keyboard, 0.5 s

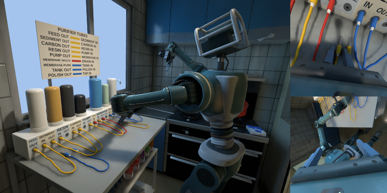R 159 -7 1117, -28 69 -67, 22 72 65, 110. L -164 415 977, -47 86 16, 32 0 95, 26. Base. Camera 431, 1 22 98, 100 -4 0

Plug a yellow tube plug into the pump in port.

L> x26
